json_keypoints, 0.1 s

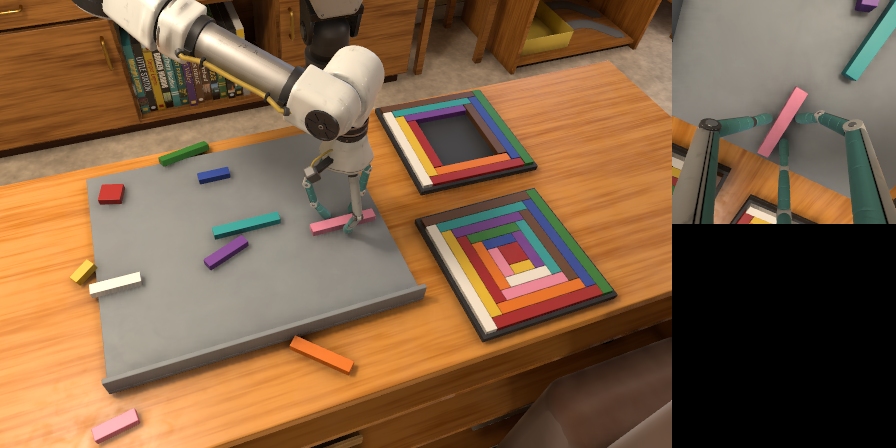R 560 -171 25, 0 0 -100, -100 0 0, 40, tips 0 -26 200, 23 13 199, -23 13 200. Base. Camera 1135 -414 776, -58 24 -78, 33 94 4
{"arm": {"points": [560.3, -171.3, 145.3, 589.9, -171.1, 25.3, 530.2, -171.2, 25.4], "thumb": [0.0, -26.3, 199.7], "index": [22.5, 13.2, 199.4], "middle": [-22.7, 13.2, 199.9]}, "base": [0.0, 0.0, 0.000]}

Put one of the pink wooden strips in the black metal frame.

{"arm": {"points": [560.0, -171.5, 142.0, 589.7, -171.1, 22.0, 530.2, -171.2, 22.1], "index": [22.6, 13.3, 199.4], "middle": [-22.8, 13.3, 199.8]}, "base": [0.0, -0.2, 0.000]}
